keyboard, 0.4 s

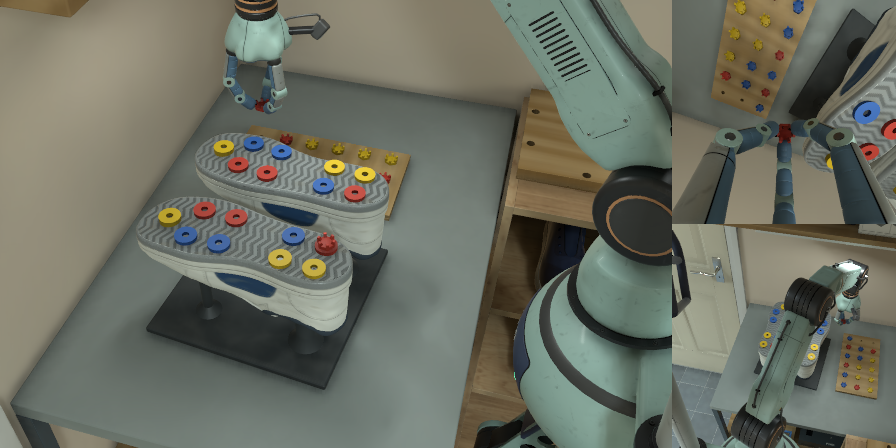R -105 677 973, 0 100 1, -38 1 -92, 17, tips 0 -15 147, 15 9 146, -15 9 147. Base. Camera 895, 1 70 72, 100 -1 0

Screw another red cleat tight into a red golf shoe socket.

> a28 r24 s106 q23 x14
